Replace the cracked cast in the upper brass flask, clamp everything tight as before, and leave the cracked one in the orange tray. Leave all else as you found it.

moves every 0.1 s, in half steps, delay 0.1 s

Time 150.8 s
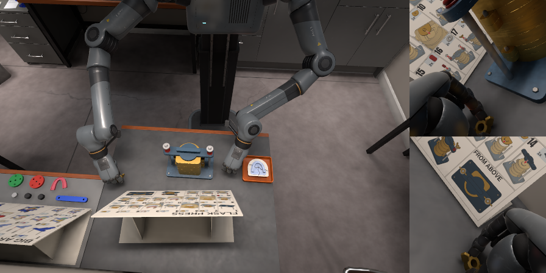C559 R410724334500600500539500408006t516529624i525559625m506544564r487542557e405637434 L526726347500600500548500588007t517472623i525441625m506456568r487459561e607652420

hold
hold
hold
R500490500 L500488500
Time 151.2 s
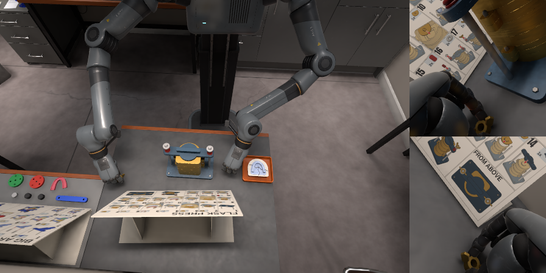C559 R410724334500600500539500408006t517529624i525559625m506545563r487542557e405637434 L526726347500600500548500588007t517472623i525441625m506456568r487459561e607652420

R500478500 L499472499
R507462501e481472510 L496444499
R518450507 L494422503
R535438510 L491404503500502500500e523460480
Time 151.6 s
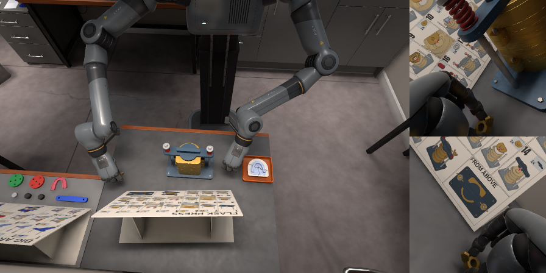C559 R411719334500600500539500408006t517529624i525559625m506545563r487542557e403634435 L525718347500600500548500588007t517472623i525441625m506456568r487459561e609650419

R551432515500498500500 L490394501t500495499e520454475
R561428516 L487390501500502500500t500494499i499505499m500500499r500500499e516454476
R563426516500498500500 L487392501e510456476
R565426518 L487394501500502500500t501493499i499507498m500500498r500499498
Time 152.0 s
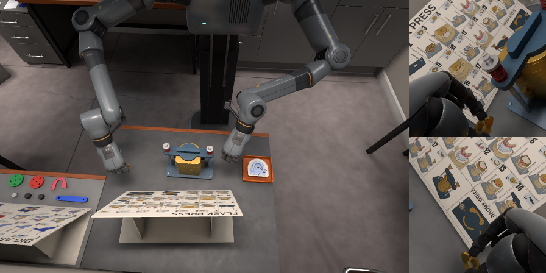C559 R423704337499600500540500408006t517529624i525559625m506545563r487542557e398626440 L523695347500600500549500587006t516471623i525441625m506456568r487459561e613641415

R563426519501496499500 L484402501i499508497m500500497r500499498
R563424519 L466418502501504499500t502494499i499507498r500499498
R563424516 L446442502501508499500i499506498m500499498
R563428516501498499500 L434470501500508500500t502497499i500503499m500500501
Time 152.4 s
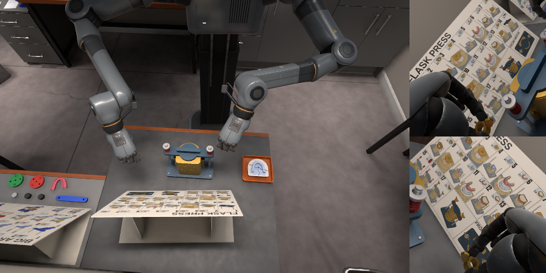C559 R437688341499600500542500409006t517529624i525559625m506545563r487542557e395619443 L517676348500600500551500586006t516471623i525442625m506456565r487458558e612633409

R563430516 L434494501500506500500m500500502r500501501
R570442521500496500500 L453516501500504500500m500500503r500501502
R578458522 L476526501500504500500m500500502
R576482521 L493518501
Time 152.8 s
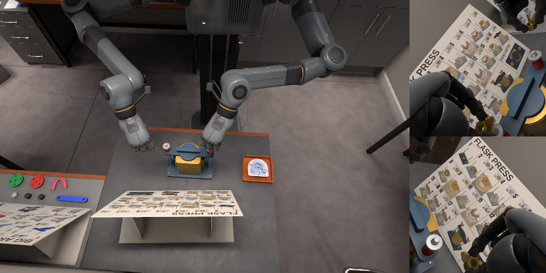C559 R452674345500600500544500410006t517529624i525559625m506545563r487542557e394614443 L505676348501600500555499584007t517471623i525441625m506456567r487459559e603634404

R563500516500498500500
R541516510
R517522506500498497500
R504518501
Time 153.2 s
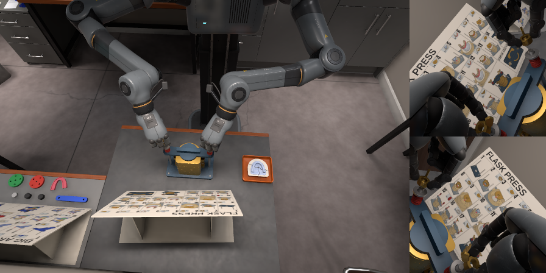C559 R463676348500600500545500411006t517529624i525559625m506545563r487542557e396620440 L505678348501600500555500583006t517471623i525441625m506456568r487459560e602635404

hold
R501500501
R501498501
hold
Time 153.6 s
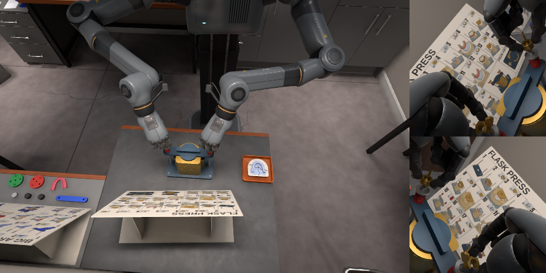C559 R463677348501600500545500411006t517529624i525559625m506545563r487542557e396621440 L505678348501600500555500583006t517471623i525441625m506456568r487459560e602635404

hold
R501504501 L499504501500500503500e503498500
R503508503 L499508501501500504500
R503508503 L500510500
